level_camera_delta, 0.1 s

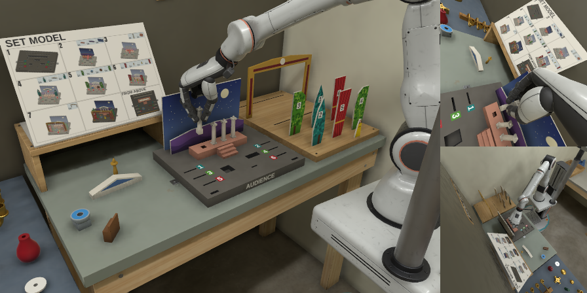R -59 466 1051, 2 99 16, -96 -2 29, 1, tips 22 53 176, 33 75 177, 8 76 177, -14 60 80, -31 59 72. Base. Camera 1436, 0 48 88, 100 -1 0

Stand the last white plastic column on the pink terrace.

R512531509500500499499t500508498i499497499m500495498r500500500l501500500 B500500500
